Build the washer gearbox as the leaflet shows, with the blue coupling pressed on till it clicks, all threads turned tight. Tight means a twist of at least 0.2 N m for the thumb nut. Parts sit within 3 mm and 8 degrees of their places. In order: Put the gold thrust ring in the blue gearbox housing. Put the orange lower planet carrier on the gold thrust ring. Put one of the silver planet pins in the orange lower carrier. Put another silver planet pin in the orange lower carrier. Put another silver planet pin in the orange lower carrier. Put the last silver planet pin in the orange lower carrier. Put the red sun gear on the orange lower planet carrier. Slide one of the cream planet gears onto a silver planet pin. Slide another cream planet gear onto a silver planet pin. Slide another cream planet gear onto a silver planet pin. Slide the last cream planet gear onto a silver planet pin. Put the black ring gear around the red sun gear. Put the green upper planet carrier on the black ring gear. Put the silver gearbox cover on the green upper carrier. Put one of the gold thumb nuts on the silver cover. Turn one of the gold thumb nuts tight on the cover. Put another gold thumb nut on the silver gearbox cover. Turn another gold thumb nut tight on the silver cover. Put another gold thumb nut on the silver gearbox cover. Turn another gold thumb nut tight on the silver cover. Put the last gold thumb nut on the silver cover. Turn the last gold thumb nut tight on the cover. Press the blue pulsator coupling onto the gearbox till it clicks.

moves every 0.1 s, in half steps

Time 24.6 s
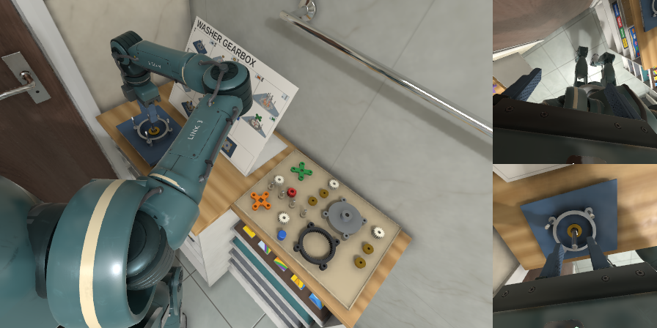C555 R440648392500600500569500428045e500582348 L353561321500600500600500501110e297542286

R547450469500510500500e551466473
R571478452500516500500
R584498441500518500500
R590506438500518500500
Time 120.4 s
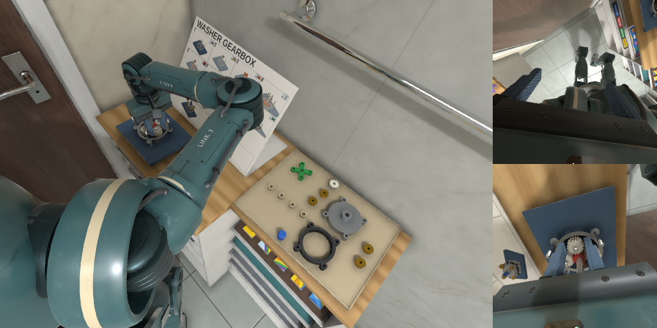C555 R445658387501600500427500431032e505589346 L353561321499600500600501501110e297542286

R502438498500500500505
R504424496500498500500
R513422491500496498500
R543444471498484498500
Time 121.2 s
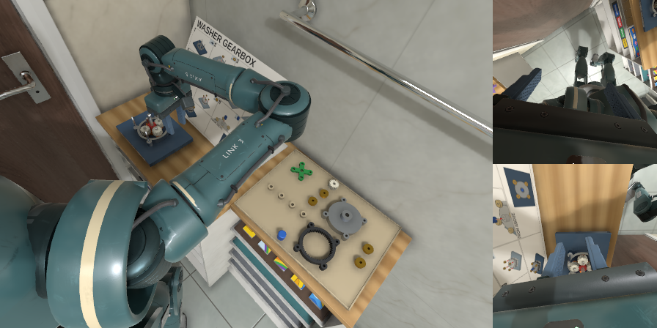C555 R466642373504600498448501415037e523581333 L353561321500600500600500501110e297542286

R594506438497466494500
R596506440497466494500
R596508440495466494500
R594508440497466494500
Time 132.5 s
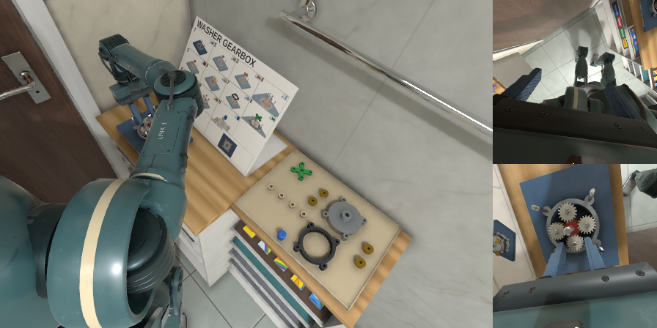C555 R435658398519597482428501430033e474593353 L353561321499600500600501501110e297542286

R502436498500500502540
R506424495500500502540
R515422488500500500540
R541446468500498500540
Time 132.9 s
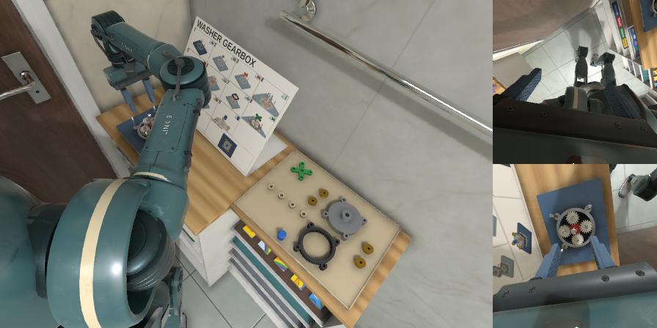C555 R437642396518597483428501430056e479585353 L353561321500600500600500501110e297542286

R567478445502498502540
R582496433502498504540e621488467
R585502431502496504538e616488458
R583508431502496504500
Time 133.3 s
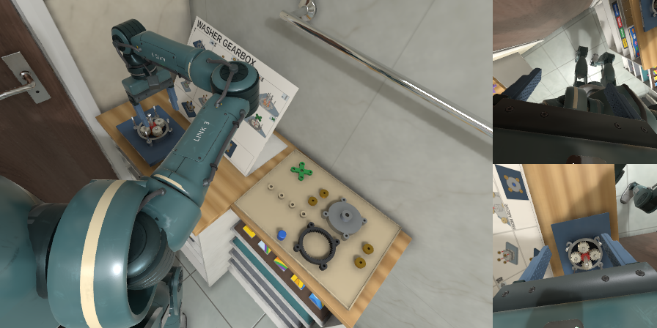C555 R454641382517598486430501428092e502582347 L353561321500600500600500501110e297542286

R583508431502498504500
R585508431502498504500
R585510431502496504500
R585510431502496504500
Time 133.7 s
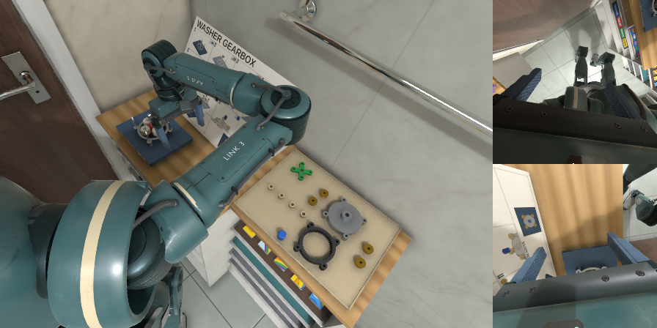C555 R472643367514598489432501427107e523583333 L353561321500600500600500501110e297542286

R585510431502496504500
R585510431
R583510431502498502500
R583510431502496504500
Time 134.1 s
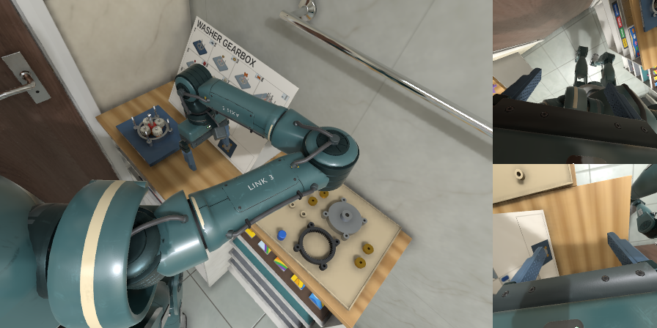C555 R490645353511599491434501425107e540585313 L353561321500600500600500501110e297542286

R585508431502496504500
R585508431502496504500
R585508431502496504500
R583510431502498504500
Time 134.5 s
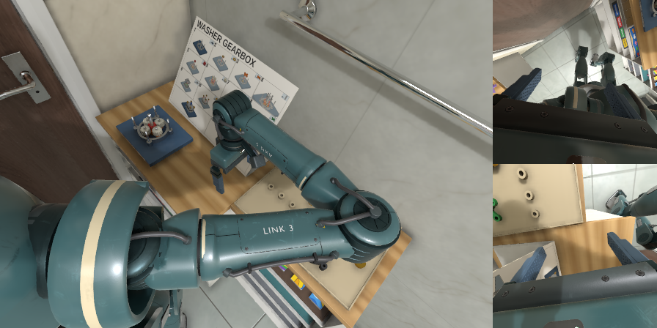C555 R508646338508599494436501423107e548589285 L353561321500600500600500501110e297542286

R585510429502498504500
R583508431502498504500e487520373
R583508429502496504500e477520374
R583508431502496504500e468520385
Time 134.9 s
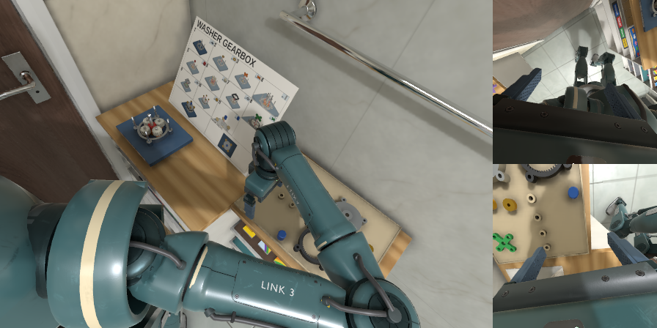C555 R525648323505600496438500422107e547593257 L353561321500600500600500501110e297542286

R585508431502496502500
R586510433502498504500
R588510435502498504500
R591510444502496504500e468506447
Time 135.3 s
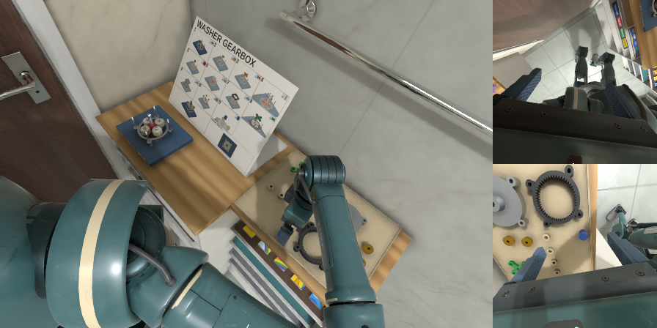C555 R544650309502600498439500421107e538595237 L353561321500600500600500501110e297541286

R590512456502496502500e478510466
R576522472502498502500e491506487
R557534484502498502500e498506498
R532534495
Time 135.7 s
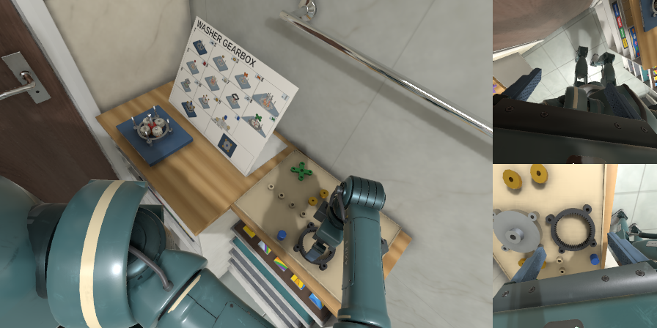C555 R559656303500600500441500419107e535597232 L353561321499600500600501501110e297542286

R512526499
hold
R500504500
hold
hold
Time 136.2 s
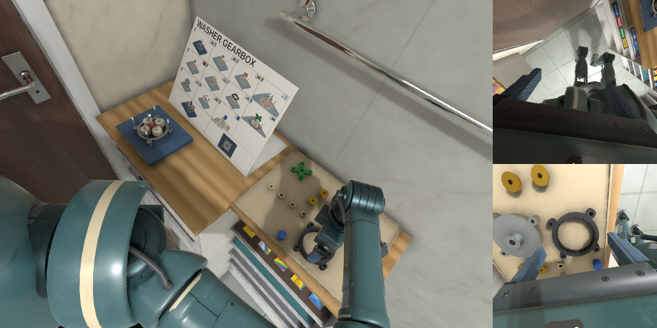C555 R559658303500600500441500419107e535597233 L353561321499600500600501501110e297542286

R498506500
R498514500
R498526500500498500500
R500534500
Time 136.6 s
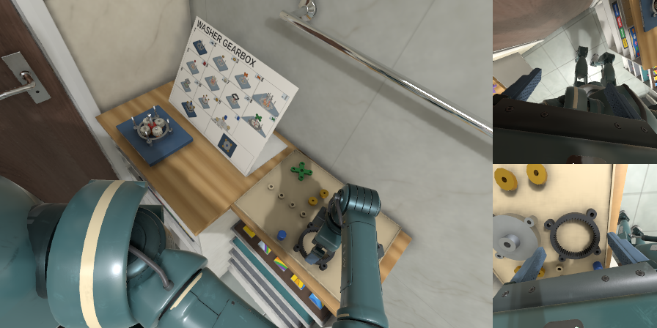C555 R559662303500600500441500419107e536597233 L353561321499600500600501501110e297542286

R500534500500498498500
R500530500e500508502
R500520500
R502512500
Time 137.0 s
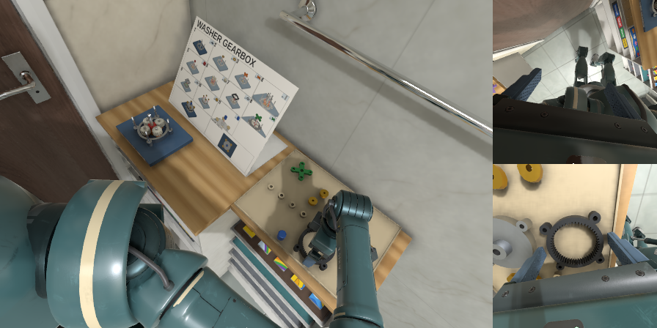C555 R559668303501600500442501419107e536598233 L353561321499600500600501501110e297542286

R500506500
hold
hold
R500500500500500500474
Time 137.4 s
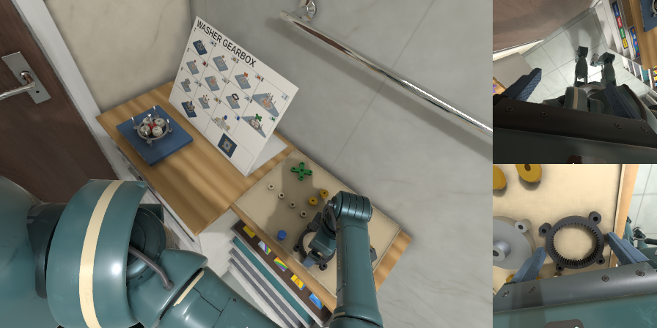C555 R559668303501600500442501419107e536598234 L353561321499600500600501501110e297542286

hold
hold
hold
hold
hold
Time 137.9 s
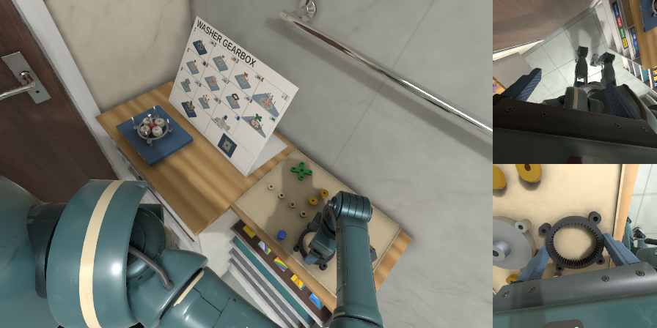C555 R559668303501600500442501419093e536598234 L353561321500600500600500501110e297542286

R500490500
R500476500
R500456500
R496442500e498494496
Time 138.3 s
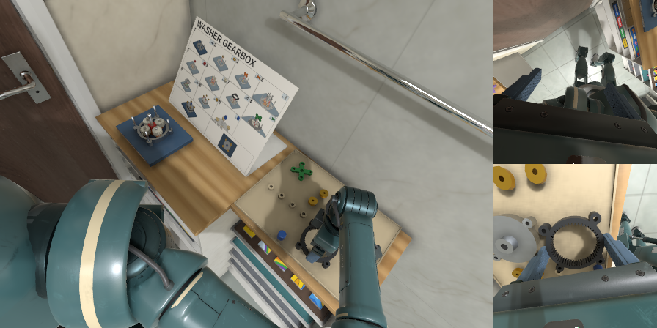C555 R559661304501600500442501419093e536597233 L353561321499600500600501501110e297542286

R485438510500496502500e500500500
R472442521500490502500e507496511
R448456542500482500500e517492526
R425474556500476500500e522496536
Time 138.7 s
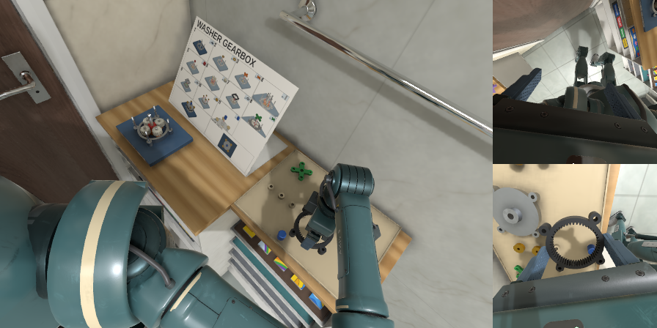C555 R551651310501600500450501413093e537596235 L353561321499600500600501501110e297542286

R414484565500472500500e530494553
R412488567500470500500e533494563
R410488566498470500500e534496575
R412486567500470500500
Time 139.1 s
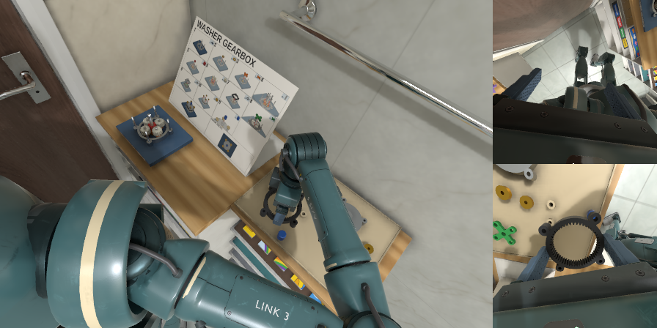C555 R534648322501600500467500406093e544595248 L353561321499600500600501501110e297542286

R412488567500470502500
R411488568500470502500
R412488565500470500500
R410486566500470500500
